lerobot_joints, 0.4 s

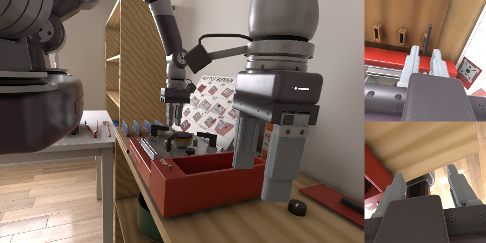R joints 23 2 44 102 0 31 -8, 350 -313 149, 0 0 -100, -26 -97 0, 69. L joints 1 38 12 105 1 25 88, 447 196 90, -1 -1 -100, 100 0 -1, 21. Torso joints 721. Base. Camera 158 -492 262, 41 88 -22, 91 -41 7
{"right_j1.pos": 23.1, "right_j2.pos": 2.2, "right_j3.pos": 44.2, "right_j4.pos": 102.5, "right_j5.pos": -0.3, "right_j6.pos": 31.3, "right_j7.pos": -7.9, "right_grip.pos": 73, "left_j1.pos": 1.3, "left_j2.pos": 37.7, "left_j3.pos": 12.1, "left_j4.pos": 105.3, "left_j5.pos": 1.1, "left_j6.pos": 25.1, "left_j7.pos": 87.8, "left_grip.pos": 22, "t1.pos": 720.6, "forward.pos": 0.0, "left.pos": 0.0, "turn_left.pos": 0.0}

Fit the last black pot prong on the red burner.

{"right_j1.pos": 23.1, "right_j2.pos": 2.2, "right_j3.pos": 44.2, "right_j4.pos": 102.5, "right_j5.pos": -0.3, "right_j6.pos": 31.3, "right_j7.pos": -7.8, "right_grip.pos": 73, "left_j1.pos": 1.2, "left_j2.pos": 38.0, "left_j3.pos": 12.3, "left_j4.pos": 105.2, "left_j5.pos": 0.5, "left_j6.pos": 24.6, "left_j7.pos": 88.6, "left_grip.pos": 22, "t1.pos": 720.6, "forward.pos": 0.1, "left.pos": 0.0, "turn_left.pos": 0.0}
